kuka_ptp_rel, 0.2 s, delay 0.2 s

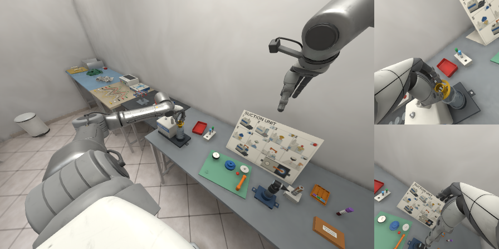R joints 103 34 -61 85 -110 96 -111, 618 56 530, 0 0 -100, 100 0 0, 104, tips 9 -10 133, 25 112 135, 7 113 135, -11 113 131. L joints 12 72 -18 104 55 -55 27, 602 538 192, -1 0 -100, -100 2 1, 20, tips 15 -31 134, 27 -69 136, 6 -66 134, -11 -46 60. Torso joints 884. Base. Camera 121 58 741, 58 49 -65, 65 -76 0

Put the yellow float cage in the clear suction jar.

L: PTP_REL {A1 -0.77, A2 -0.59, A3 0.29, A4 -1.11, A5 1.25, A6 1.64, A7 -1.19}
L: GRIP(5.0)
L: SET_thumb({thumb_x -0.9, thumb_y 0.9, thumb_z 0.5})
